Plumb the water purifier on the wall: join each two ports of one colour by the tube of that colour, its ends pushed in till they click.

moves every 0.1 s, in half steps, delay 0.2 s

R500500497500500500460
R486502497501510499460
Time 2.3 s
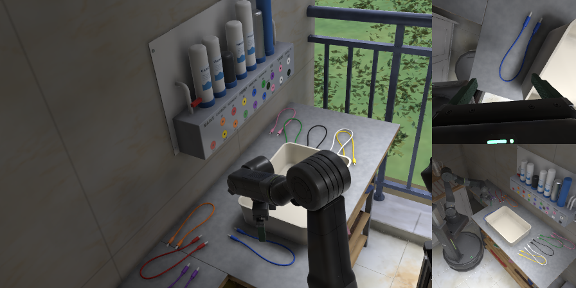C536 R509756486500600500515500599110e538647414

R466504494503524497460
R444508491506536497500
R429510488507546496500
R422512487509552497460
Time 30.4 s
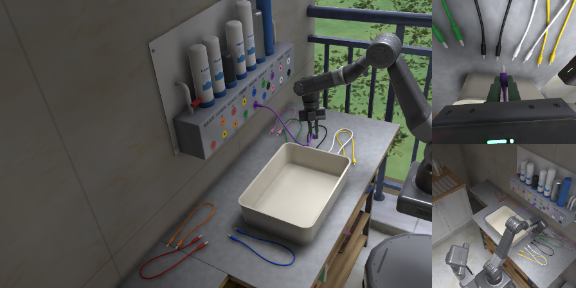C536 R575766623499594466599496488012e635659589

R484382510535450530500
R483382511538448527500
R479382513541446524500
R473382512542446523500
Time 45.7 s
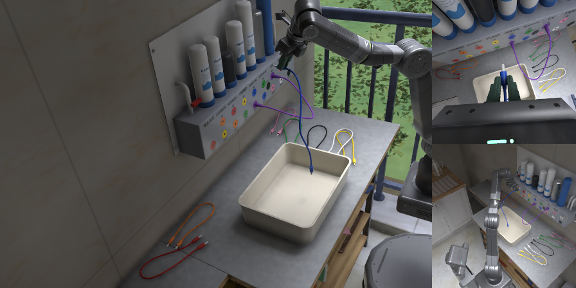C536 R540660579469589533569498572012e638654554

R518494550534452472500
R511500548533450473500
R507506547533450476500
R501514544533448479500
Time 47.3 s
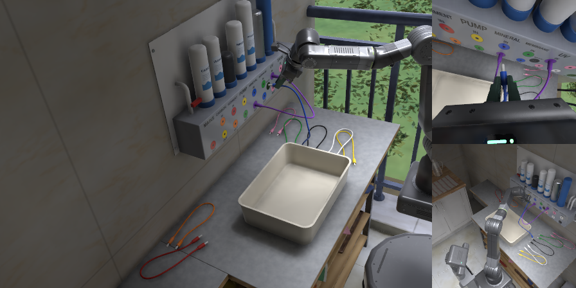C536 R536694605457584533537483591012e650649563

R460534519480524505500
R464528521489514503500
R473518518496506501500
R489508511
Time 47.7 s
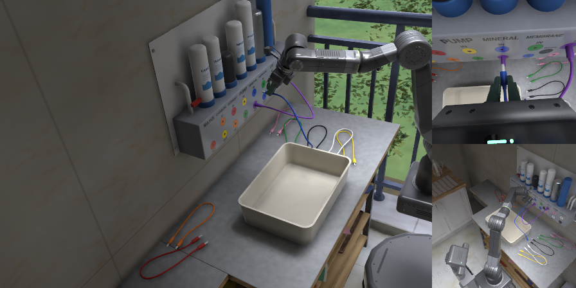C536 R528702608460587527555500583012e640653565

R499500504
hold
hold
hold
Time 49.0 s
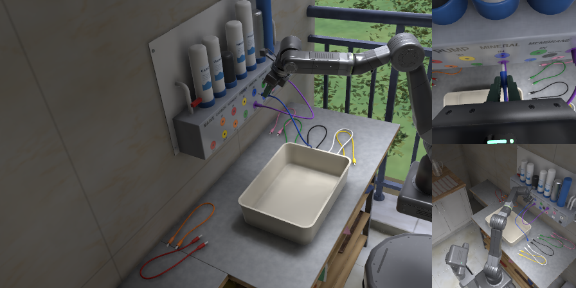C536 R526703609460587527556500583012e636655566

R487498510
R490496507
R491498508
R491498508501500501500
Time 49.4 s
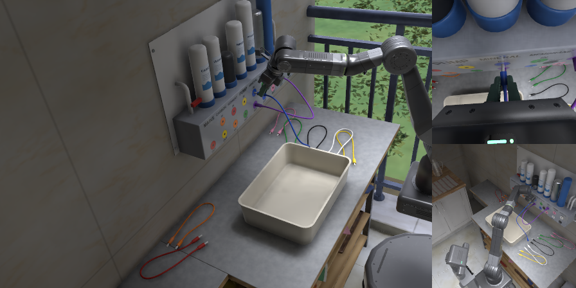C536 R521703612460588527556500583012e632657568

R490498510
R491498508
hold
hold
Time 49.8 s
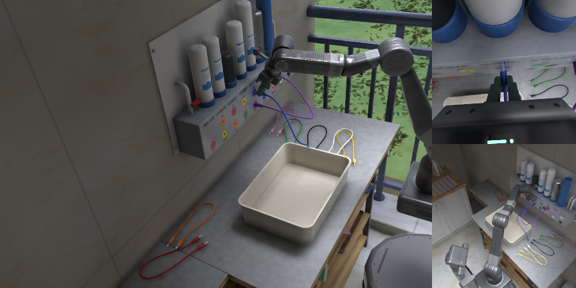C536 R520703613461588527556500583012e630658568

hold
R489498511503500506500
R480498517
R476498521504500507500
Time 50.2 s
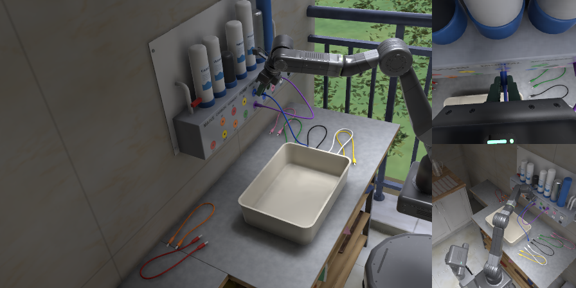C536 R520703613461588527556500583012e629659568

R473498524506500509500
R477498520
R477498520504500510500
hold
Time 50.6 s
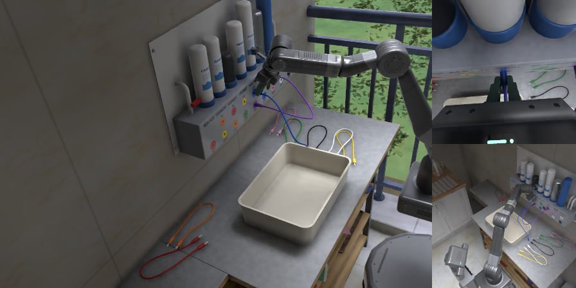C536 R519703614461588527556499583012e627660569

hold
R491498508503500503500
R504500499501500501500
R509500497
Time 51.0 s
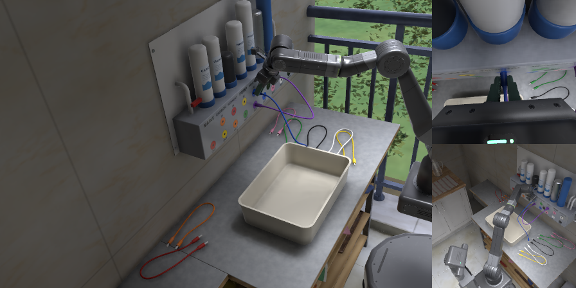C536 R518703614460588527556500583012e627660569

R509500497500500500500
R509498497
hold
hold
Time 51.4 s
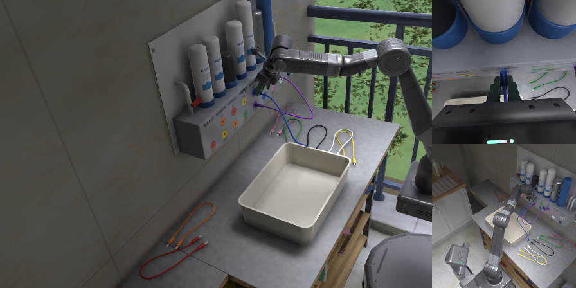C536 R518703614460587527556500583012e629658569

R506498500499502499516
R504498501
hold
hold
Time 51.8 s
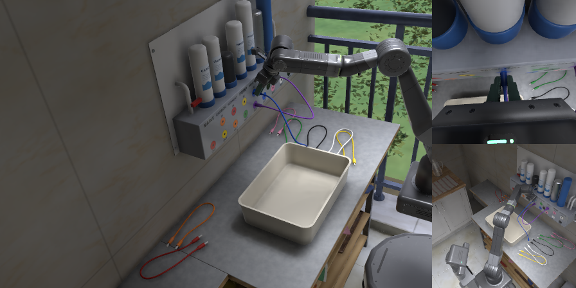C536 R518703614460587527556500583012e629659569

hold
R503500500
hold
hold
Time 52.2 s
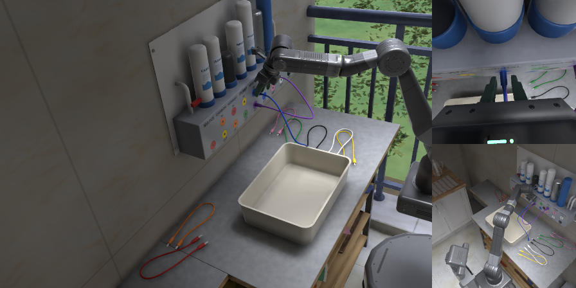C536 R519703614460588527557500582028e629659569

hold
R523470495499502499500
R548448489494508494500
R585456498486520486500
R613482512478534474500
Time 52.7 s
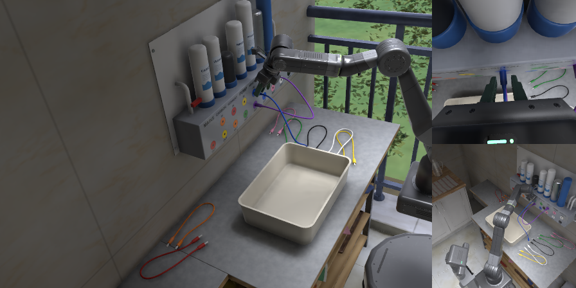C536 R521700613462588527558500582028e632657568

R626508525476544470500
R626526531476550470500
R627532535479554473500
R623536537482554473500
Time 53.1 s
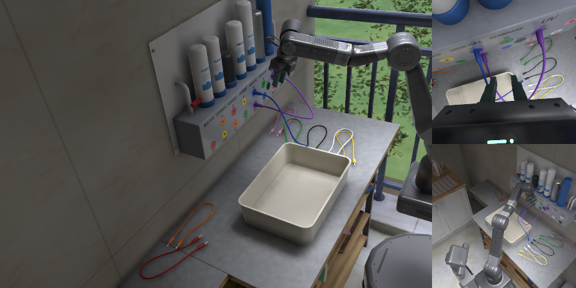C536 R545698616485597519578500563028e639654571

R614546536483556477500
R603562536480556483500
R582580535475552491500
R556598532469548500500
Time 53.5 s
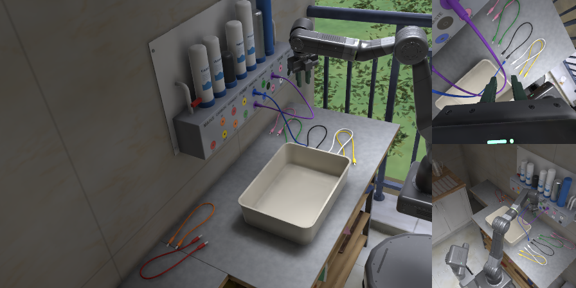C536 R568706623505600508595492532028e645652573

R529608524465542507500
R511614517464538515500
R497616511467536518500
R489614508469534517500
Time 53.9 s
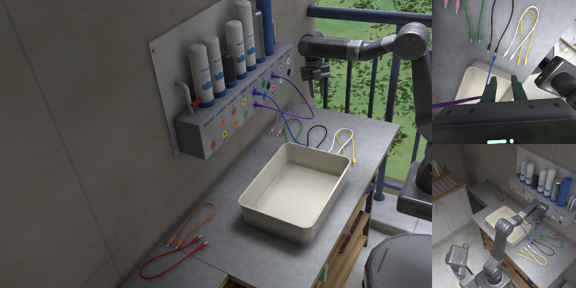C536 R580730630503598479600496494028e646653584

R480614505465528510500
R477612503460522502500
R476604496458510494500
R480594486459498490500
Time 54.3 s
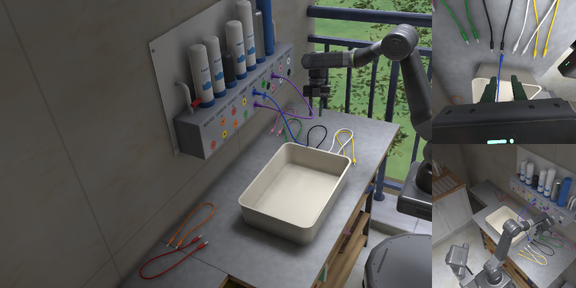C536 R577756632486588455596500470028e637662598

R486580477470494490500
R495564472482494493500
R499546470492496497500
R499532479497498500500
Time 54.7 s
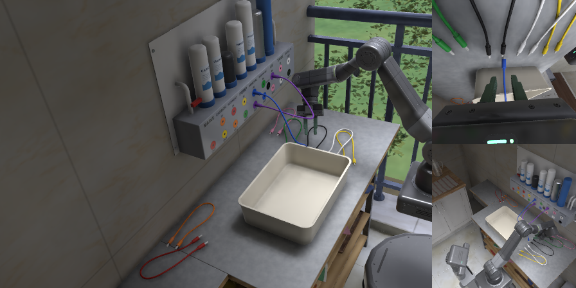C536 R573776629492574433595485473028e624677610

R502514487
hold
R501498499500500500500
hold
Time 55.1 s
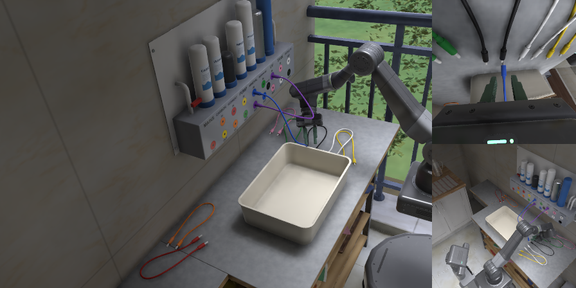C536 R573782625494572431595484474028e622678611

R500502497
R497518480506502494500
R496534462509502489500
R498536460
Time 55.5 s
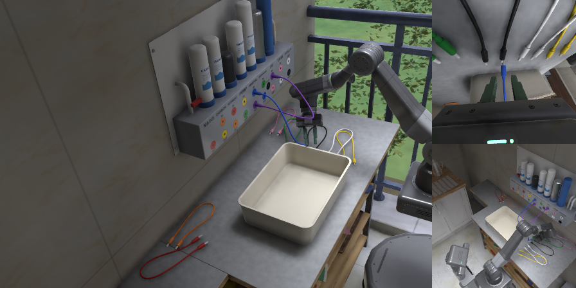C536 R573782625494572431595483474028e621678610

R499530470
R500520480
R500512486
R502508490
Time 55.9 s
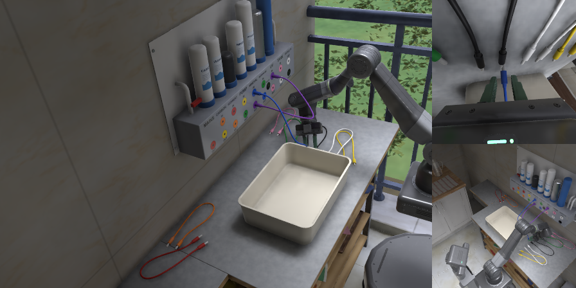C536 R572790617497575433594480473028e618680607

hold
hold
hold
hold
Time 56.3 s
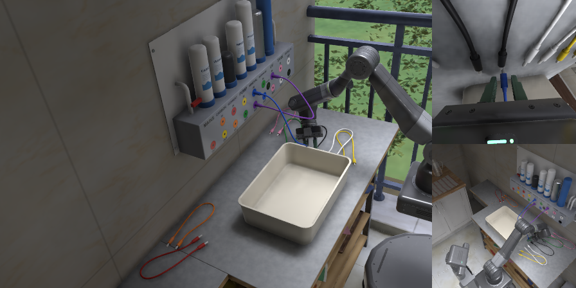C536 R572792616497575433594480473028e617680607

R501500499
R500500497
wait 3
R501498499503500500472
hold
R501498499500500500500
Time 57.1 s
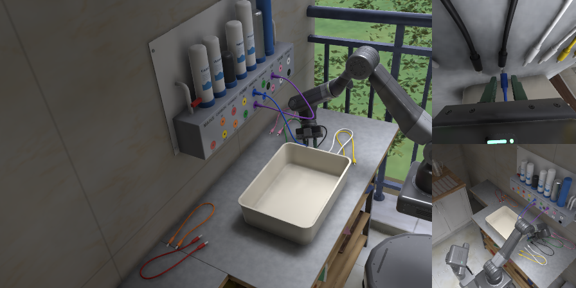C536 R572792616497575434594480473028e617680607

hold
hold
hold
hold
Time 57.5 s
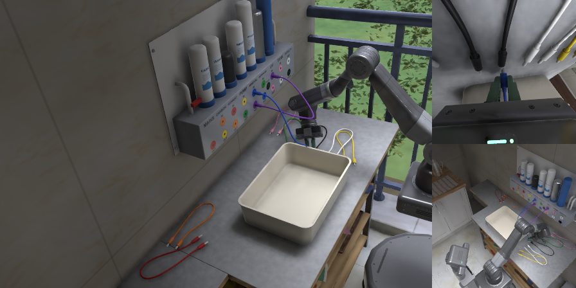C536 R572792616497575434594480473012e617680607

hold
R500472500499500501500
R501440501499498504500
R510410507496494516500
R520392512495490527500
R532386519505486537500
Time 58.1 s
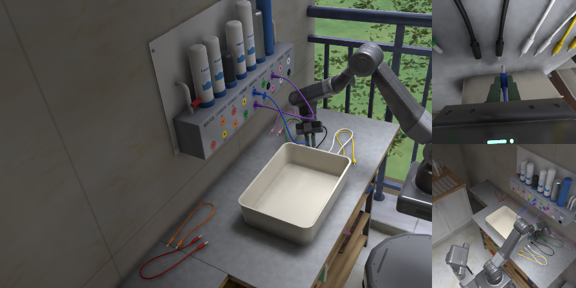C536 R572780616494574433596485475012e623674605

R541388522519484537500
R542392517538486522500
R538392510555490505500
R528388503568484501500
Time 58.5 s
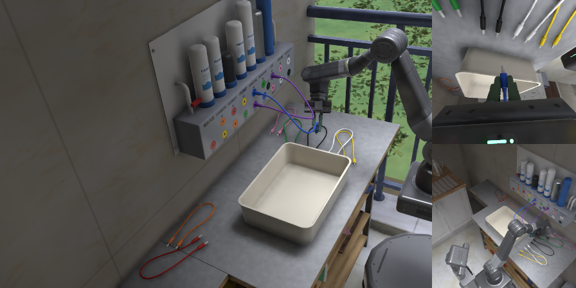C536 R580755621483581443598510486012e642658594

R516384499572474502500
R497382494571462501500
R477386491569452499500
R449400488564444505500
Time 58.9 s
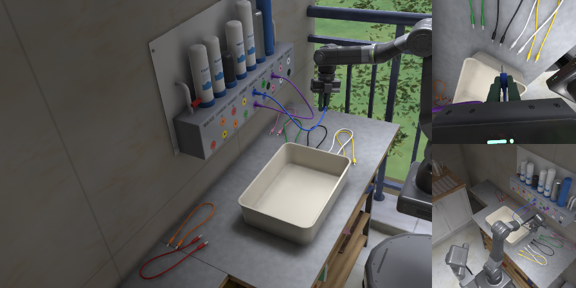C536 R584730621489599489599513511012e660647572

R422420487555438510500
R403452489544438513500
R397484492532444516500
R405502498521454516500
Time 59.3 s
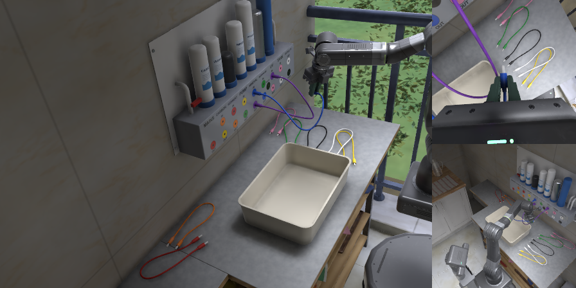C536 R571713619481596522585504552012e664646566

R419508503514464511500
R429514511510474510500
R436518515507480507500
R443520519504486504500
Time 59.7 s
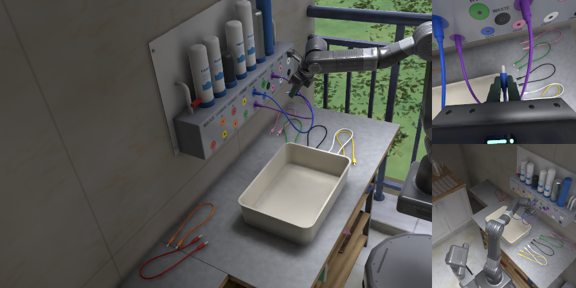C536 R549714619463589528562501578012e654648567

R450520524504490504500
R462518521
R474514517
R487506510
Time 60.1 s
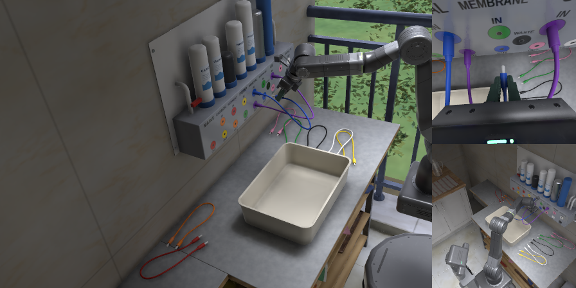C536 R538718624459587528556500583012e645651570

hold
hold
hold
hold
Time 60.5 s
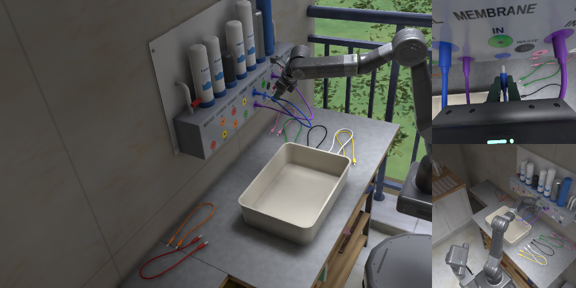C536 R536719625459587528556500583012e642652571

hold
R504498501
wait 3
R491498506
R481498513500498500500
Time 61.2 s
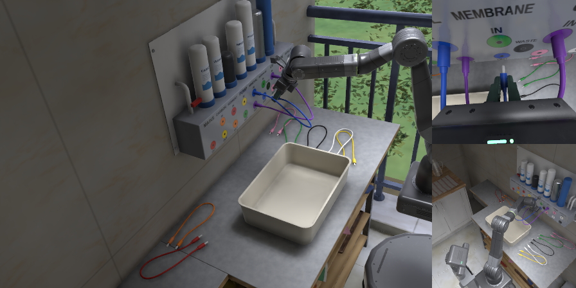C536 R536719625459587528556500583012e642652571

R480500514
R486498511
R491498508500500503500
R493498507
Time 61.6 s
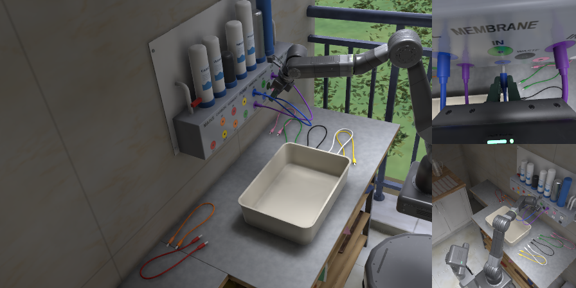C536 R532719628459587528555500583012e638654573

R491498508
R490498510501500501500
R491498508
hold
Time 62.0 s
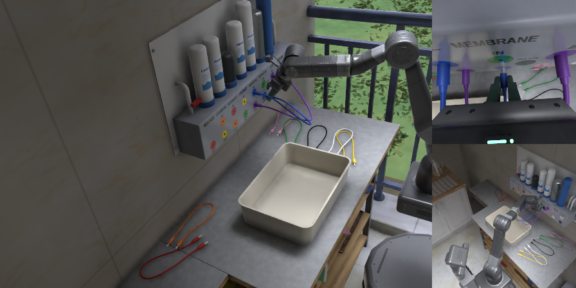C536 R530719629458587527555500583012e637655573

hold
hold
R490498510503500503500
R481498515504500504500
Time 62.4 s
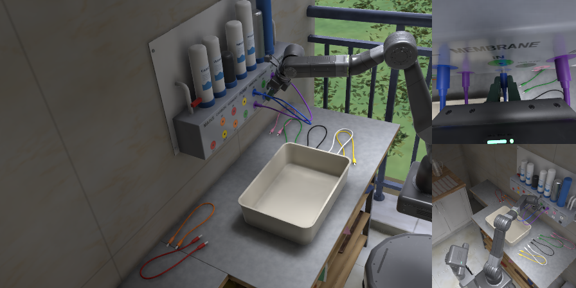C536 R530719629458586528555500583012e636655574

R476496518504500507500
R471496522
R471496522
hold
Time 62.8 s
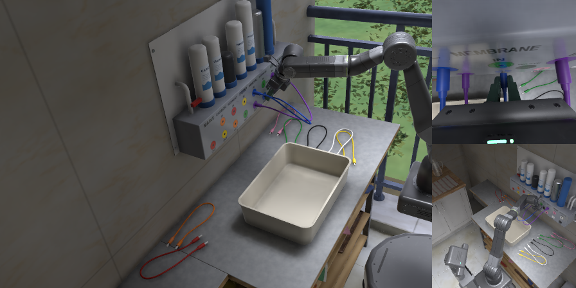C536 R529719630458586528555500583012e634657574

R479496518506500509500
hold
hold
R493496507503500503500
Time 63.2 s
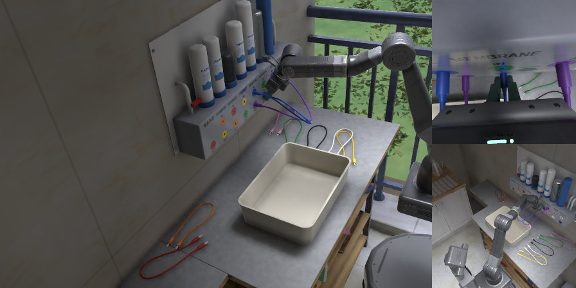C536 R528719630458586528555500583012e634657575

R504498499500500500500
R507498496
R509498497
hold
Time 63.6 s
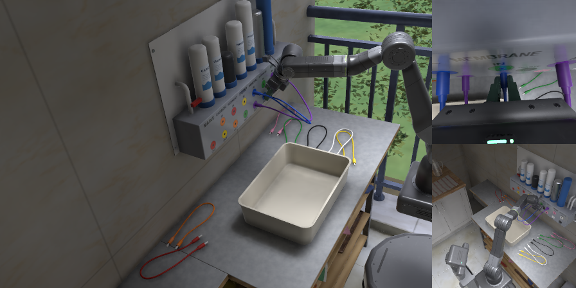C536 R528719630458586528555500583012e635656574

hold
R504498499499500499516
R503498500
R503498500
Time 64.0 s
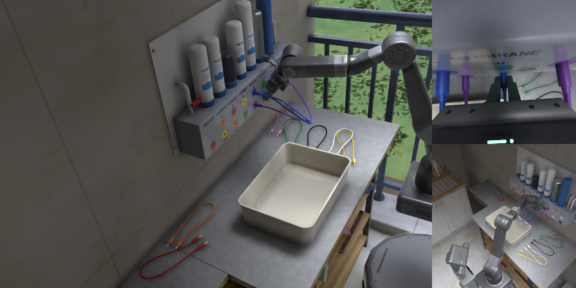C536 R528719630458586528555500583012e635656574

R503498500
hold
hold
hold
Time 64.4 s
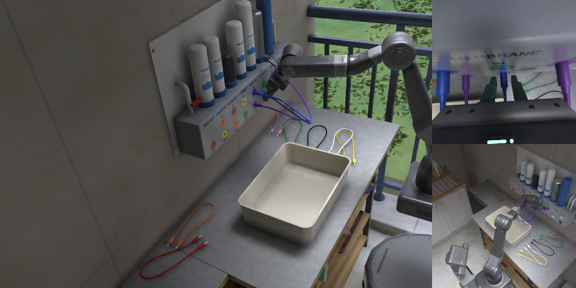C536 R528719630458587528555500583028e635656574

hold
R516468493503500500500
R530440488504500501500
R537430489508500503500
R537438498511500503500
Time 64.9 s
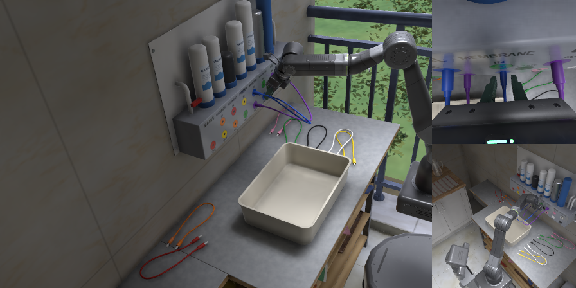C536 R531713629458586529555499583028e639654572

R537442506518498504500
R538442516525496509500
R538448522531494512500
R535454527532492513500
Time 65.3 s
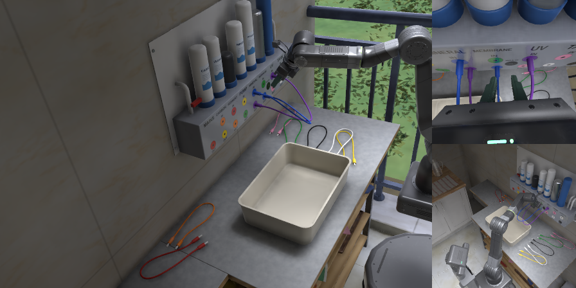C536 R539700630454579540554490583028e650650569

R529466527531490514500
R524476524530488516500
R518486519524486516500
R518492516517486517500
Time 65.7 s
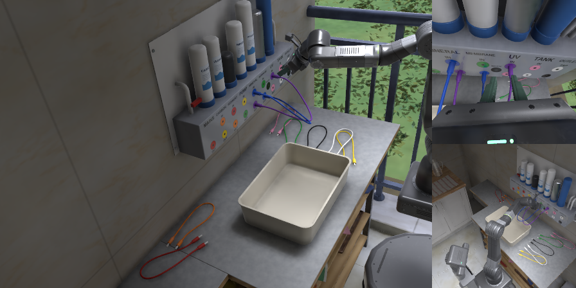C536 R545692636443563553550475583028e661646567

R517496514513486519500
R517500514510488518500
R520502514508488517500
R520506514505488517500
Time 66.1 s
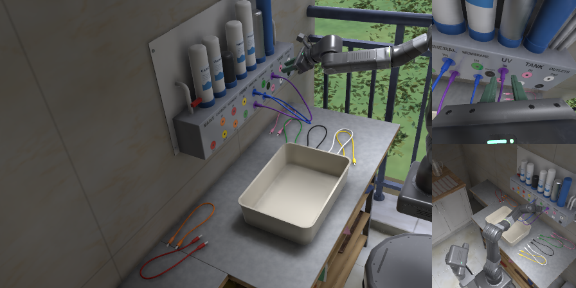C536 R549691639430548552545472585028e668645566

R518506516504488518500
R517508517504490518500
R517512517503490517500
R515514516503490517500
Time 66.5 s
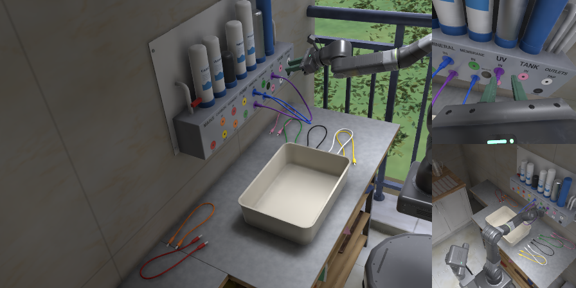C536 R553693643420536548541475588028e672645566

R514512517503490517500
R513514519504490516500
R511522520506486514500
R508532520507482516500
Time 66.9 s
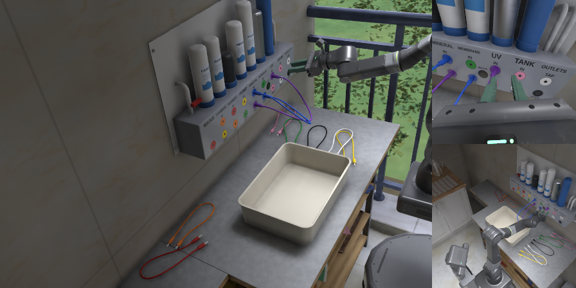C536 R556696647412524541536477590028e670645568

R504548518508476514500
R501560516510470516500
R497574514507462516500
R494584511504456513500
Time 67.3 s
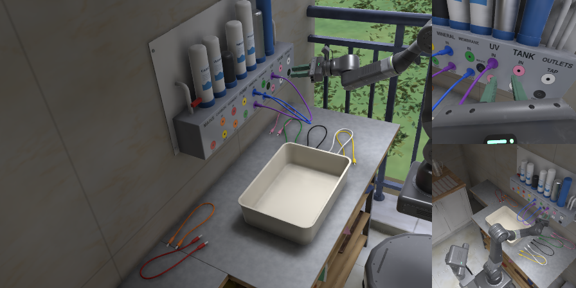C536 R557706651404512526522475594028e662648579

R494598514501448510500
R496606513497442506500
R500612511496436499500
R504610507497434491500
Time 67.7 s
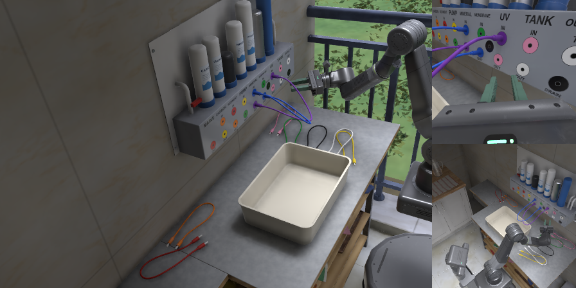C536 R555728654401505489488474596028e648661607

R507604501503434483500
R509598494510436479500
R511588489519440473500
R513580490524442468500
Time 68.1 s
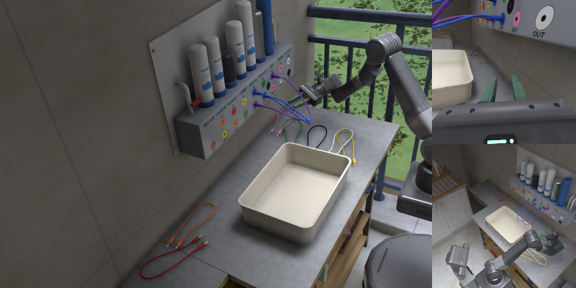C536 R556751655419516443441477578028e641682631

R513572493529446466500
R511570500533452465500
R511562506537460466500
R508558509537464466500
